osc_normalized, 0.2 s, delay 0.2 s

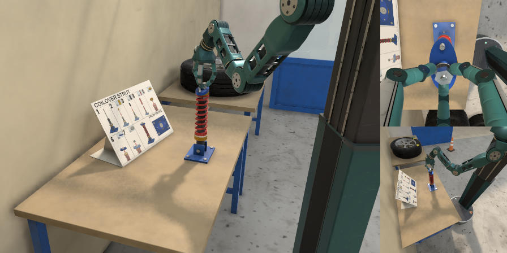R 292 -475 1045, 1 0 -100, -63 78 -1, 27, tips 0 -22 152, 17 10 153, -19 11 153. Base. Camera 408 874 1450, -4 -91 -41, -100 4 2

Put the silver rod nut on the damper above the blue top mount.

[-0.003, -0.001, -0.001, 0.000, 0.001, 0.658, 0.57, 0.000, 0.016, 0.000, -0.009, -0.006, -0.006, 0.013, -0.006, -0.003, 0.000, 0.000, 0.000]
